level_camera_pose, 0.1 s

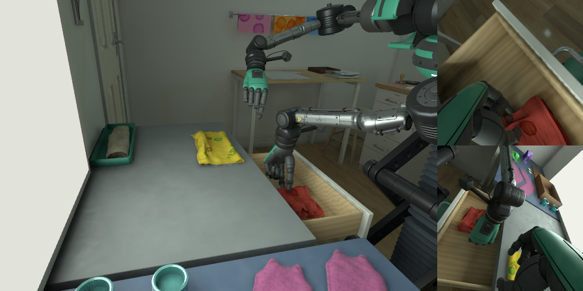R 136 236 842, 0 100 0, -5 0 -100, 26, tips 15 18 124, 15 75 125, 6 44 74, -10 40 66, -22 39 59. L 216 429 705, 10 88 -45, 20 -47 -86, 14, tips 15 -27 124, 15 -67 126, 7 -43 74, -10 -40 66, -22 -39 60. Base. Camera 1089, 1 39 92, 100 -2 0
R534559460500600500495500400026t500500500i500500500m500500500r500500500l500500500 L554607426510588455520453414014t500500500i500500500m500500500r500500500l500500500 B500500500

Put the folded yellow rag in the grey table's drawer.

R534559461500600500495500400026 L553604429509590458520457412017t500503500i500499500
